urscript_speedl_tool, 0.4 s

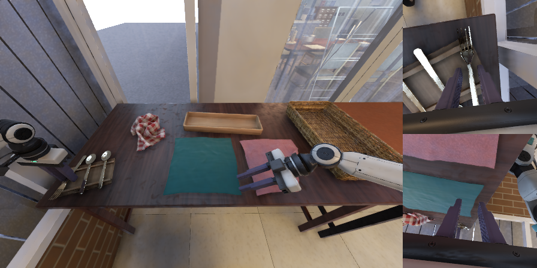R 150 476 226, -75 66 1, -1 0 -100, 34. L -542 510 264, -10 100 -1, -100 -10 0, 32. Base. Head 0 45. Camera 532, 0 70 71, 100 0 0

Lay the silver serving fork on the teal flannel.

speedl(in_tool([0.000, 0.000, 0.000, 0.00, 0.00, 0.00]), a=5) # right
rq_move(187) # right
speedl(in_tool([0.000, -0.001, -0.006, 0.00, 0.00, 0.00]), a=5) # left
rq_move(255) # left
set_base([0.000, 0.000, 0.000])
set_head([0.00, 0.00])
